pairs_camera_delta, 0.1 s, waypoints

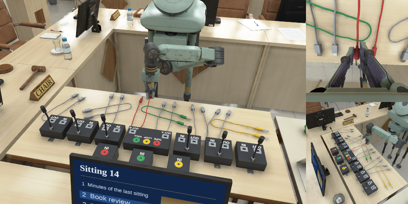R -13 -37 1320, -2 83 56, -99 -10 12, 13. Base. Camera 827, 1 -80 -60

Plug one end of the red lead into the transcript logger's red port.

position x=-4 y=-5 z=-16 rotation rx=-5.3 ry=-0.2 rz=+0.8 grip=-13 | base forward=+0 left=-1 turn_left=+0.0
